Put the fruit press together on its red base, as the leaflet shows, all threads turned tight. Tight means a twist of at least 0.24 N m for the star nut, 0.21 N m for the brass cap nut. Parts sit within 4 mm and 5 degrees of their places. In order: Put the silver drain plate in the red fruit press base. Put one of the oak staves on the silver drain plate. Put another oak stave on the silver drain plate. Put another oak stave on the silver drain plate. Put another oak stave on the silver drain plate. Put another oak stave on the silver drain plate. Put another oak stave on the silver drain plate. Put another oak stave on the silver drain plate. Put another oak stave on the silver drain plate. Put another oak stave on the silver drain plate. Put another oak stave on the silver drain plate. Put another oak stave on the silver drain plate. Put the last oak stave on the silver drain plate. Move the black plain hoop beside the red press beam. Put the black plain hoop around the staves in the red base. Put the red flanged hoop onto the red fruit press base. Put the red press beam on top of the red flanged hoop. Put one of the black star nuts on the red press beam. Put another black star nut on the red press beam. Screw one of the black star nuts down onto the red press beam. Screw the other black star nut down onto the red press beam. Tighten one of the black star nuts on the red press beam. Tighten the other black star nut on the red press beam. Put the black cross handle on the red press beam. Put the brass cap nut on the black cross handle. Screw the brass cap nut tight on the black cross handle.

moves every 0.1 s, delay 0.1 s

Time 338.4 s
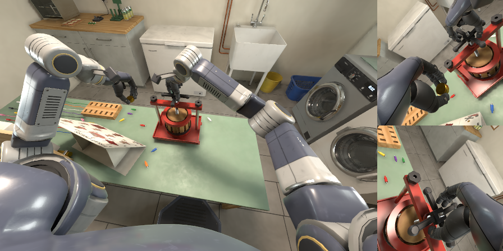C554 R484600369502600502449500586051t515514625i523580626m507580626r490540565l479539557e563574310 L444585345500600500468500405018t516470624i524438625m507436625r490457556l478458551e389584284

R504478497l500500502
R513469493500502500500e508484502
R529469486500504500500l500500501e523487499
R543478481500506500500l500500501e533496495 L507500503500499500500
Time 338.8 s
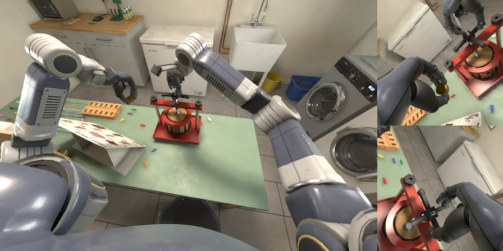C554 R488591367502600502451499587051t515514625i523580626m507580626r490540566l479539559e564570310 L444585345501600500468500405018t516470624i524438625m507436625r490457556l478458551e389584284

R551489478500507500500e539506490 L518501511500498500500
R554496477499507500500e543511485 L529503520500496501500
R554499477499507500500e541512482 L538504527501495501500
R554499476499507500500e540512479 L542505530501495500500
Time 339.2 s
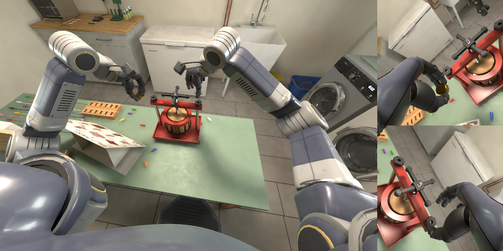C554 R510586358502600502460499592051t515514625i523580626m507580626r490540566l478539560e581571306 L452586352500600499472499404018t516470624i524438625m507436625r490457556l478458551e392582291

R553499476499507500500e538511477 L543506531501494500500
R553498476499507500500e537510474 L543505531501494500500
R553498476499507500500 L543505530501494500500
R553498476499507500500 L537504526501495500500
